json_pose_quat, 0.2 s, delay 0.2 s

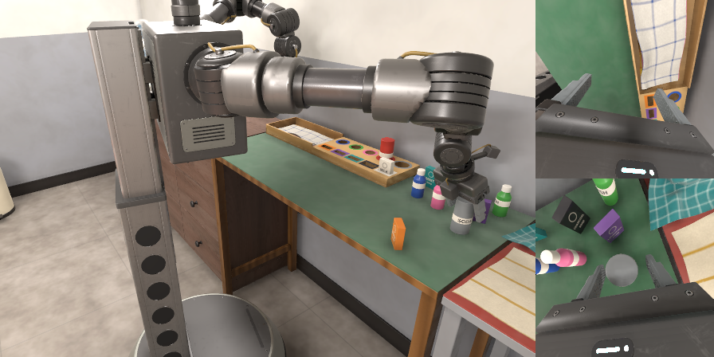R 619 -371 65, 46 5 -89, 10 -99 0, 70. L 437 317 167, 0 0 -100, 99 -16 1, 110. Base. Camera -97 -956 547, 30 84 -44, 94 -34 -2
{"right": {"position": [0.619, -0.371, 0.065], "rotation": [0.015, -0.970, -0.050, -0.238], "gripper": 0.070}, "left": {"position": [0.437, 0.317, 0.167], "rotation": [0.003, 0.760, 0.650, 0.001], "gripper": 0.110}, "base": [0.000, 0.000, 0.000]}

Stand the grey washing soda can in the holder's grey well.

{"right": {"position": [0.619, -0.371, 0.063], "gripper": 0.067}}
